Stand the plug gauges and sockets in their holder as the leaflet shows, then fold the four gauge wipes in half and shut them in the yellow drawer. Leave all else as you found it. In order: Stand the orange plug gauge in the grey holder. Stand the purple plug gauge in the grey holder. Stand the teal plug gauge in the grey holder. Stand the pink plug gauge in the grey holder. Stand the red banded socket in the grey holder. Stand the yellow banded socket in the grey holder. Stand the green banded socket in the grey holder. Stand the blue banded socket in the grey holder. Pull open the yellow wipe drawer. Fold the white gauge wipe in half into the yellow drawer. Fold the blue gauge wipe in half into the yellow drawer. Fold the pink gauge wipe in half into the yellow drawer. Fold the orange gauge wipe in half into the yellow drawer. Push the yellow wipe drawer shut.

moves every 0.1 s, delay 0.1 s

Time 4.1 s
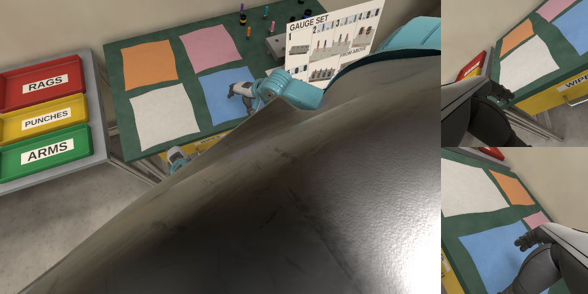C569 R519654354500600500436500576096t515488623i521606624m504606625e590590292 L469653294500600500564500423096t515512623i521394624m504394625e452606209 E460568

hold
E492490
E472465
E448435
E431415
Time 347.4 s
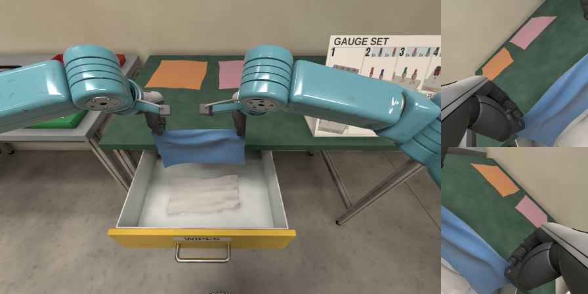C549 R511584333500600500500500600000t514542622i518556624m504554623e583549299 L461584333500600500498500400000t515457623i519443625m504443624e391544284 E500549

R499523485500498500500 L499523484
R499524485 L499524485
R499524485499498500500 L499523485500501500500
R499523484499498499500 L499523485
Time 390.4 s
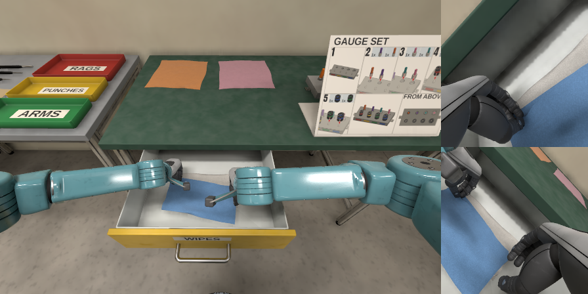C549 R511629315500599490497510599028t515525624i521568625m504568625e585572290 L461649339500600497497497400000t517455621i521443624m504444623e401573281 E500549

R500498503 L500498499t499502501i500502499m500497501
R500497505501500500500t500502500i500498500 L500494498t499512503i500495501m500493502
R500496507502500500500t500506499i500496499m500498500 L499490497501500500500t499516503i500492502m500491502
R500496508t500502500i500499500m500499500 L500487496502500500500t500514502i500492501
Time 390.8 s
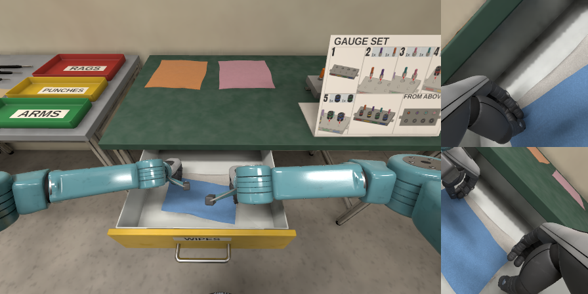C549 R511628317500600492496508600025t515527624i521566625m504568625e585571291 L461647338500600498497498400012t515465624i521439625m504438625e400572281 E500549

R500496508502500500500t500504499i500497499m500498499 L500486496502500500500
R500495509502500500500t500498500i500501500m500500501 L500483494t500502500i500498500
R500493510503500500500t500503500i500498500m500499500 L500477491e491488499
R500491512503500500500t501507498i500496499m500498499 L500472488e490485500
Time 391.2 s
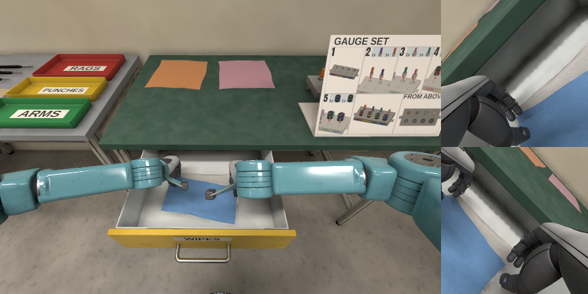C549 R511626321500600495497505600022t515529624i521565625m504567625e585570291 L461639335500600500497500400023t515472624i521434625m504434626e396569280 E500549

R500491512503500500500t501511497i500493498m500496498 L500470487500500500500e489486499
R500491512503500500500t500497501i500502501m500499501 L500471486e490488498
R500491512503500500500m500501501 L500470487e491487499
R500493510 L500477490
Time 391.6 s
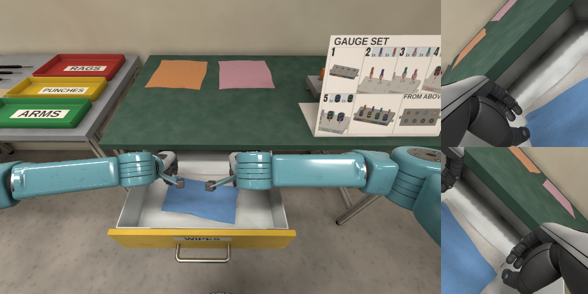C549 R511622326500600499497501600018t516532624i521564625m504565625e585568292 L461627329500600500497500400022t515472624i521434625m504434626e392564279 E500549

R500496505501500500500i500501500 L500488495
hold
R500500500
hold
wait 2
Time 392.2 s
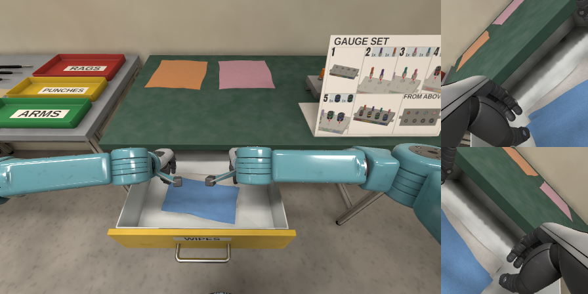C549 R511621327500600500497500600022t515529624i521565625m504566625e585567293 L461624328500600500497500400022t515472624i521434625m504434626e391562279 E500549

R501489504t500504500i500495500m500495500 L501488504501500500500t500495500i500505500m500505500
R502477508501500500500e502486505 L503476507
R502472509502500500500t500502500i500498500m500498500e503482506 L503470508501500500500t500497499i500502499m500502499
R502472509t500506499i500497499m500499500 L504470507501500500500t501490497i500506498m500504498
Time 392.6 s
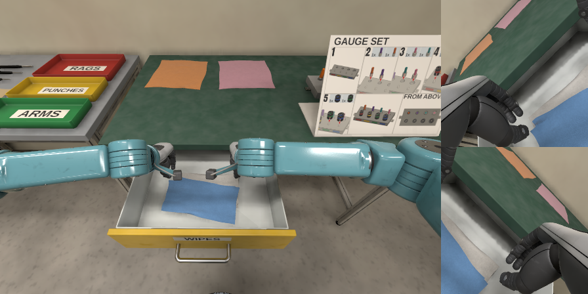C549 R512614330500600501497499600014t516532624i521561625m504561625e586563294 L462616330500600501497501400014t515467624i521439625m504439625e392559281 E500549

R502472510501500500500t500501500i500499500m500499500 L503470508502500500500t500499500i500502500m500501500
R502473512502500500500t500503499i500497499 L504471510502500500500t500495499i500505499m500503499
R504479520505499500500t500500501i500500501m500498500 L506477519505500500500t499502502i500500501m500503501
R507485530508499500500t500503500i500497500m500495500 L509483530508500500500t499500502i500502501m500504501e511493511
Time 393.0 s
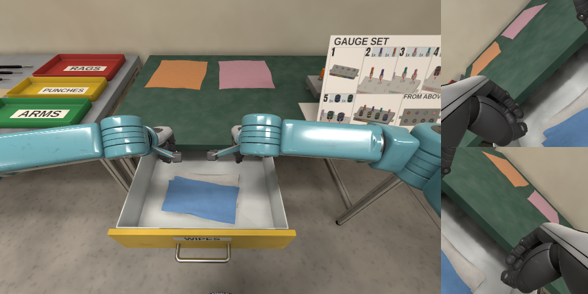C549 R513603336500600505496495600010t516535624i521559625m504560625e587558296 L464604336500600505497505400006t516463623i521443624m504441625e393555284 E500549

R508488536510499501500i500497500 L511486536510501499500t500499501i500502501m500504501
R508488537510499501500t500504500i500495500m500495500 L511487536510501499500t500495500i500505500m500505500
R508488536510499500500t499504500i500496500m500495500e504493500 L511487536510501499500t500494500i500506500m500506500
R508490536511500500500i500496500m500495500e502493501 L511487536511501500500t500495500i500505500
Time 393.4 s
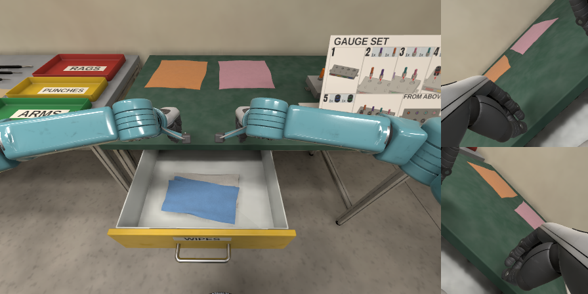C549 R516598351499598519495481598001t515539624i521555625m504554625e588555296 L468599351501598519496519402000t515460625i521446626m504447626e399554288 E500549

R509496537511500501500t500504500i500495500m500496500 L510494537511500500500t500493498i500505498m500503499
R508502538511500501500t501504499i500497499m500498499 L510502537511500499500t502483493i499512495m501506497
R508505538511500501500t502515494i499490495m500495497 L510505538511500499500t502482493i499512495m501506497e518508508
R507506537511500501500t503525489i498483492m501491496 L510505538511500499500t501490496i499508497m500503498e520507508
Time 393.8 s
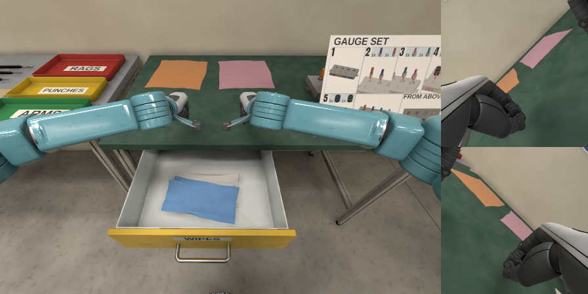C549 R519597368498594534495466594000t515542624i521552625m504550624e588556296 L472598367501594533495533406000t515456624i521449625m504451625e406556292 E500549

R508506538510500501500t502518493i499488495m501494498 L510506538511500499500t501498499i499503499m499500500e522508508
R508507538511500501500t501508498i498493498m500498500 L510507538511500499500t500499499i500502499
R508507538511500501500t500499500i498499500m499501500 L510507538511500500500
R507507538511499500500 L510506538511500499500m501500500
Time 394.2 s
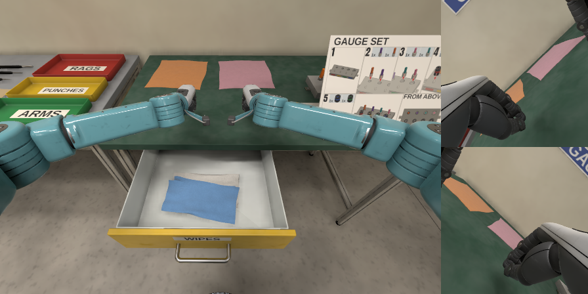C549 R523600384498588547495453588000t515543624i521552626m504549625e584560296 L476600384502588547496547412000t514458624i522448625m503451625e416559295 E500549

R507506538511500501500t500501499e481507503 L510506538511500499500
R507506538511500501500 L510507538511500499500
R507506539511500501500 L511506539511500499500
R507507536510500501500 L510507535510500499500
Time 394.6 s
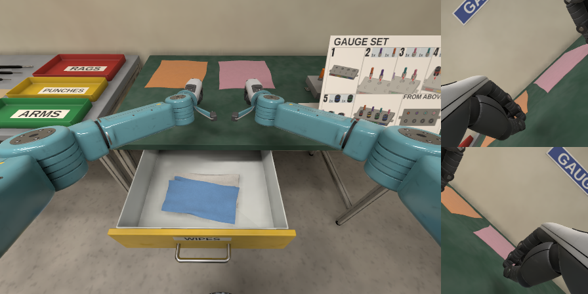C549 R526602401497580560495440580000t515542624i522552626m504549624e574563298 L481602401503580560497560420000t515458624i522448625m504450625e432564298 E500549

R505505522t500503499 L506505521507501500500
R501502507503500500500 L502503507
hold
hold
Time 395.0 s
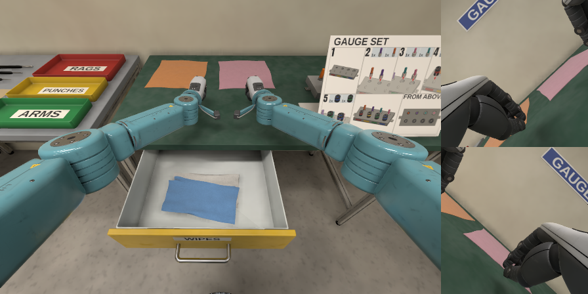C549 R527603407497576564496436576000t515542624i522552626m504549624e568565298 L482603407503576564496564424000t515458624i522448625m504450625e441565298 E500549

hold
hold
R500500500 B501499500
B507495500
B519488500
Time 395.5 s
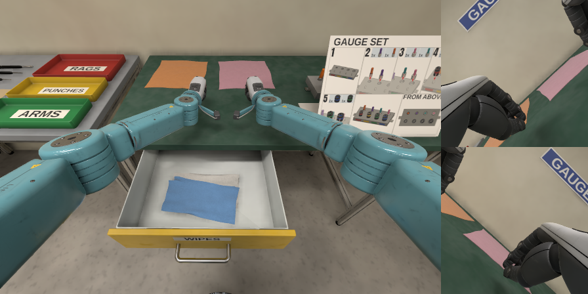C549 R527602407497576565496435576000t515542624i522552626m504549624e568565298 L482603407504576565496565424000t515458624i522448625m504450625e441565298 E500549

L501501502 B531480499
B541474499
B546470499
Li499503499 B547469499
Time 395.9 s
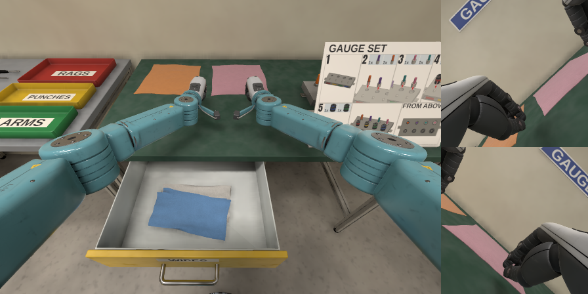C549 R527603407497576564496435576000t515542624i522552626m504549624e568565298 L482603407503576564496565424000t515458624i522448625m504450625e441565298 E500549

B543472499
B535477500
B524485500
B511493500
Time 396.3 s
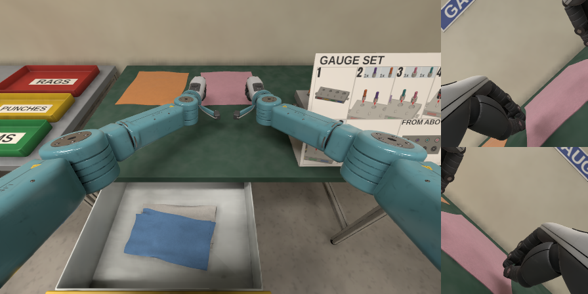C549 R527603407496577564496436576000t515542624i522552626m504549624e568565297 L482603407503577564496564424000t515458624i521448625m504450625e441565297 E500549

hold
hold
hold
hold
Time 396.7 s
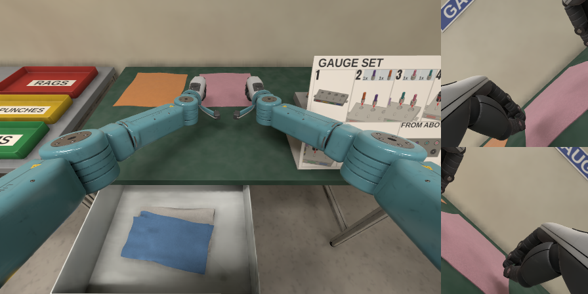C549 R527603407497576564496435576000t515542624i522552626m504549624e568565298 L482603407503576564496565424000t515458624i521448625m504450625e441565298 E500549

hold
hold
R501505503501500500500 L501505502
R501511506 L503511504501500500500
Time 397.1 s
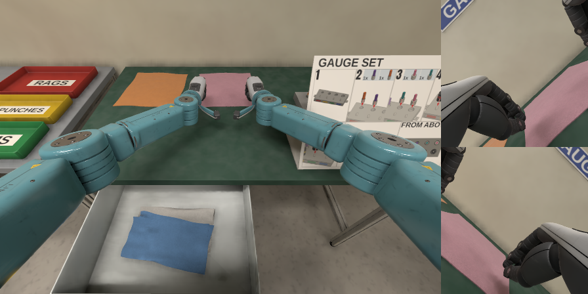C549 R527603408497576565496435576000t515542624i522552626m504549624e567565298 L482603407503576564496565424000t515458624i521448625m504450625e442565298 E500549

R501514507501500500500 L504514505502500500500
R502512506 L503512504
R501510503 L502510502
R500508500 L501507501
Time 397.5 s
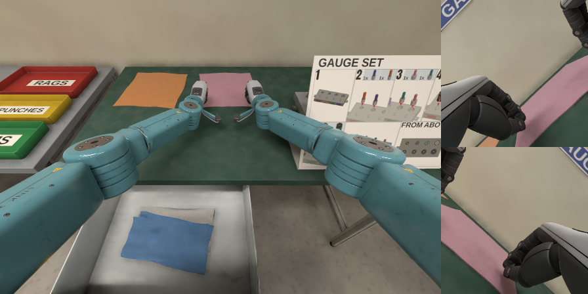C549 R528608410497575566496434575000t515542624i522552626m504549624e560567297 L483609409503575566496566425000t515458624i521448625m504450625e452566296 E500549

R500507499 L501506500
R501506500 L500505500500499500500i500502499e524497495
Le520497496
Rt501508498i499494497m500498499 Lm500501499
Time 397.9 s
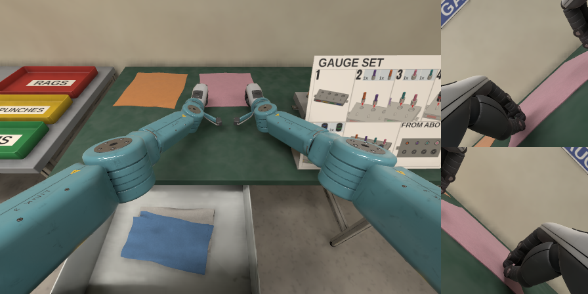C549 R528610410496575566496434575000t515543623i522552626m504549624e558568297 L484610409503575566496566425000t515458624i522448625m504450625e460565295 E500549

Rt502518493i498487494m501494497 L499501500t502487496i499509497m500504498
R500501500t504526488i497481491m501491496 Lt503477490i498516493m500508496
Lt504473487i497519491m501509495
Rt504524488 Lm501508496
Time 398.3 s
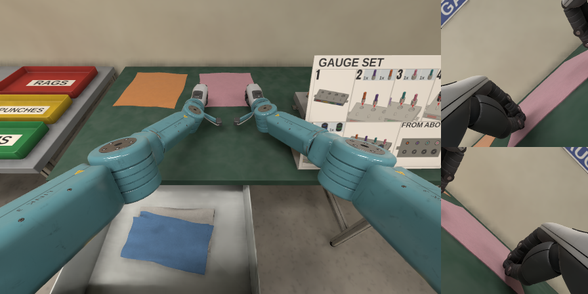C549 R528611410497575566496434575000t514546623i522550625m504548624e558568297 L483611409503575566496566425000t514454623i521449625m504452624e461565294 E500549

hold
Rt503519491i497486493m501495497
Rt502513494i498490496m500497498 Lt503478488i497517492m500507496
R499499500t501506497i499494498m500499500 Lt502485492i497512494m500504497
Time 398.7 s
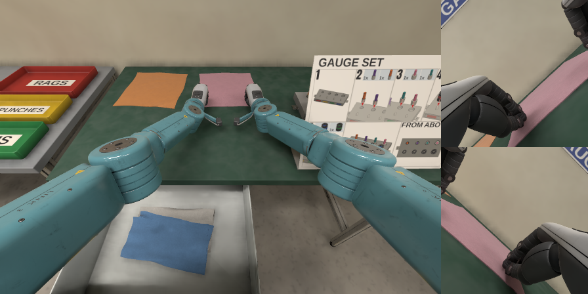C549 R528611410497575566496434575000t514546623i523551625m504548625e558568297 L483611409503575566497566425000t514453622i522449625m504452624e461565294 E500549

Rt500500499i499498499m499501500 Lt501493496i499508497m500501499e498501500
Rt500498500i499499500m500502501 Lt501500499i502503499m500499500
Lt500502500i501501500m500498501
Lt500502500
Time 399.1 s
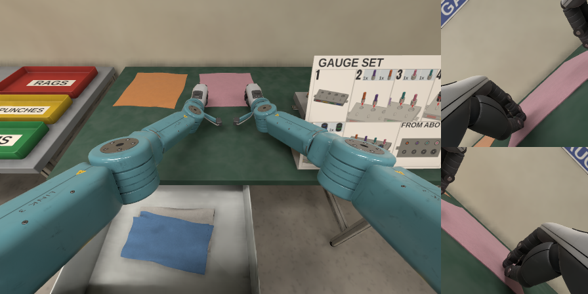C549 R527611410497575566496434575000t514543623i523552626m503550625e558568297 L483611409503575566497566425000t514456622i523448626m503451624e461565294 E500549

Rt500505498i499495498m500498499
R500501499t502516493i498488494m500494497 L501501499e493502501
R500501498t504525488i497482491m501491495 L501502498e480505503
R500501495t504525488 L500501496t501494498i499504498m500502499e471509504
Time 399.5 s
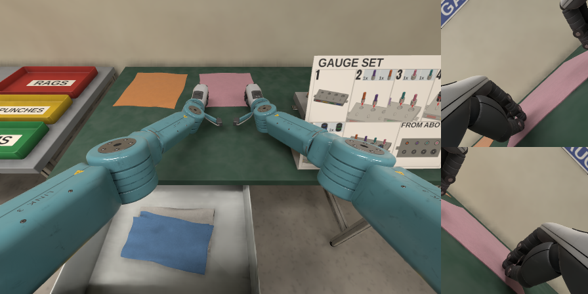C549 R527611409497575566496434575000t513546622i522549625m503548624e559568297 L484611408503575566497566425000t514457622i523448626m503450625e457566295 E500549

R500500493 L499501493t502484494i498511495m501506497
R500500491 L499500491t504476488i497517491m501509495
R499500490t505518491i499485493m502494497 L499500490t504477489i497517492
R499500490t503510495i500491496m502497498 L499500490
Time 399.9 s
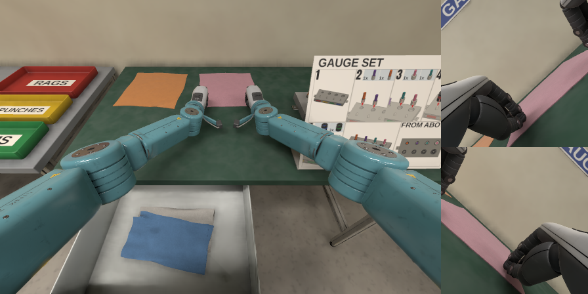C549 R527611406497575566496434575000t512548622i520550625m502549625e565570296 L483611405503575566497566425000t512452621i520450625m502451624e445570295 E500549

R499500490t502502499i502496499m501499500 L499500490i499517492
R500500490t501496500i502500500m500501500 L499500490499501500500i500517492
R499500490 L499500490t504486494i501512495m502505498
R499500490499500500500t500497500m500501500 L499500490t503494497i501506498m501502499
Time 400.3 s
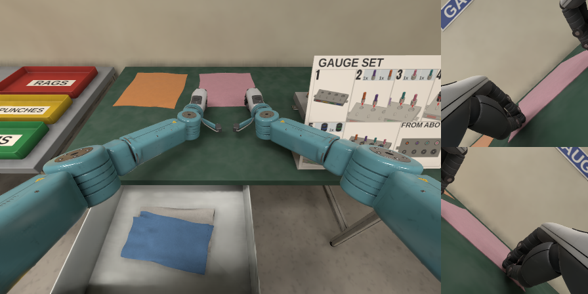C549 R527611402497575566496434575000t513545621i523551626m503550625e571571295 L483611401503576565496565424000t513452621i522451625m502451625e438572294 E500549

R499501490 L499500490t501502500i501500500m501500500
R500501490 L500500490t500505500i499497501m500499500
R500500490i501500500 L499500490
R499499490e510498499 L499500490499500500500
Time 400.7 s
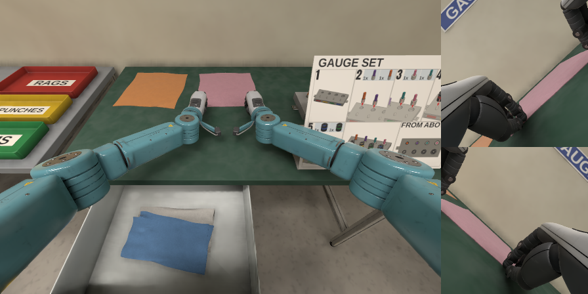C549 R527611397497576565496435576000t513544621i523551625m503550625e575572293 L483611396503576565496565424000t513455621i523449625m503450625e433574293 E500549

R499500490e509498499 L499500491
R500500491499500500500 L499500491t500501501
R499500490i499499500 L500500490i499501500
R499500492 L500500492m501501500
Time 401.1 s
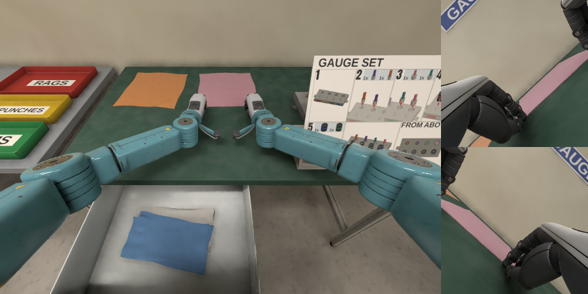C549 R526611393497576564496436576000t514544621i523551626m503550625e579572293 L482611392503576565496565424000t513456621i523449626m503449625e429575292 E500549

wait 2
L500500500
Rt500500501m500499500
R500499500
R501496500498500500500 L500496500498500500500
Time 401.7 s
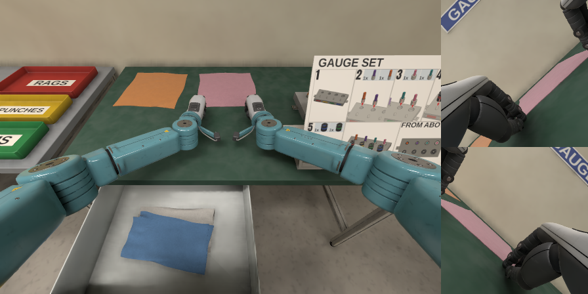C549 R526611392497577564496436576000t513544622i523551626m503550625e579572292 L482611391503576564496565424000t513456622i522449626m504450625e428575292 E500549

R501492500496500500500 L500492500495500500500
R501489499494500500500 L500490500494500500500
R501490499493500500500i499498500 L500490500494500501500
R502492499491500499500 L499491500491500501500
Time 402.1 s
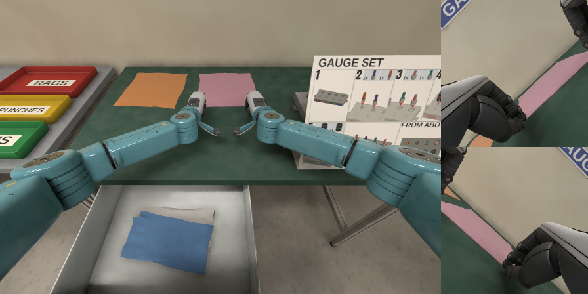C549 R527607392497581558496442581000t513544622i523552626m503550626e581568294 L482608391503581559496559419000t513456622i522449626m504450625e427572293 E500549

R503493498488500499500m501499499 L499493499487499501500e499481509
R504493498486500499500t500501500 L498494499486499501500t500500501e500479509
R504493499485500500500 L498494499486500501500
R504494499485500500500 L499493499485500500500
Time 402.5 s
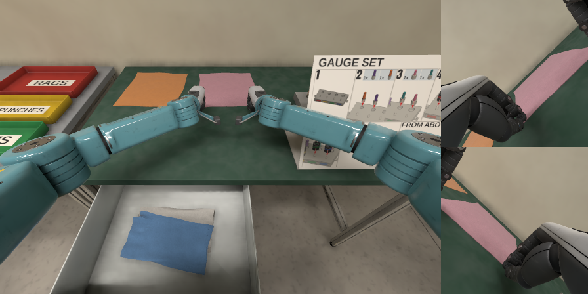C549 R528605390498591542495458590000t513543623i522550626m504550625e582561296 L482605390502590543496543410000t513456622i522449626m504450625e427564297 E500549

R503494498485500499500 L499493499485500500500
R503494498485500499500t500501499 L499494499485500501500
R502494499486500499500 L499495499486500501500
R502496499491500500500i501500500 L499496500491500500500
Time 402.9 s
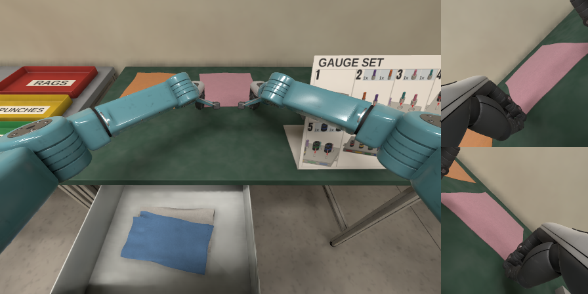C549 R529603389499597522495477597000t513543622i522550626m504550625e579554299 L481603389501597523496523403000t513456623i522449626m504450625e431558299 E500549

L500498500
Rt500501500
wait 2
Rt503501499i500505501m500500501
Rt522511495i504528504m499514505
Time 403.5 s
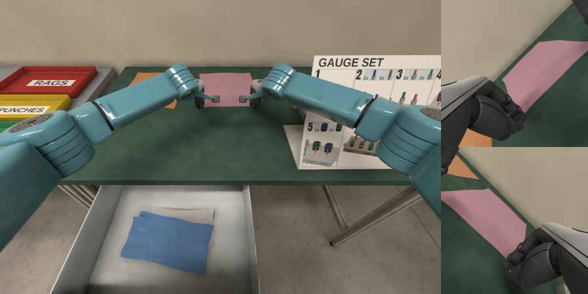C549 R530602389499598520495480598000t513543623i523550626m504550625e579553299 L481603389501598520496520402000t513456623i522449626m504450625e431557300 E500549

Rt540524485i507562496m498551507
Rt543537471i509582475m500578494
Rt525543461i503563471m501578477
Rt503538463i498533476m502549475
